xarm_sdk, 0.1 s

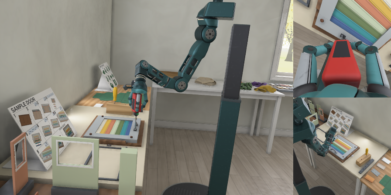R 391 286 971, 4 3 -100, 28 -96 -2, 36, tips 0 -31 151, 25 14 152, -17 10 151. Base. Camera -37 1610 1379, 27 -93 -24, -96 -29 7
arm.set_servo_cartesian([391.1, 285.6, 970.9, -178.9, -2.6, 16.0])
arm.set_gripper_position(207)
arm.move_thumb(0.0, -30.6, 151.2)
arm.move_index(25.1, 14.5, 151.6)
arm.move_middle(-16.7, 9.7, 150.5)
base.move(0.0, 0.0, 0.0)

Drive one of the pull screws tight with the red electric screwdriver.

arm.set_servo_cartesian([391.3, 284.2, 964.8, -179.0, -2.2, 17.4])
arm.set_gripper_position(124)
arm.move_thumb(0.0, 0.4, 135.4)
arm.move_index(-11.9, -7.5, 125.7)
arm.move_middle(12.3, -5.4, 132.5)
